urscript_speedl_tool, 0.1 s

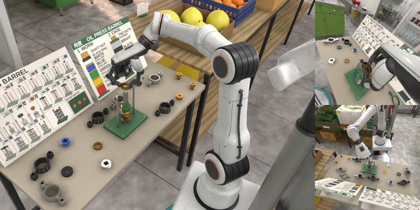R -91 744 924, 0 97 -25, -100 1 3, 17, tips 24 40 155, 24 92 157, 9 64 89, -15 61 79, -31 60 72. Base. Camera 959, 4 67 74, 100 -6 0

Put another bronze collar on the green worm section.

speedl(in_tool([-0.011, 0.001, 0.023, 0.04, 0.08, 0.02]), a=5)
rq_move(251)
set_thumb([0.000, 0.000, 0.000])
set_index([0.000, 0.000, 0.000])
set_middle([0.000, 0.000, 0.000])
set_ring([0.000, 0.000, 0.000])
set_little([0.000, 0.000, 0.000])
set_base([0.000, 0.000, 0.00])
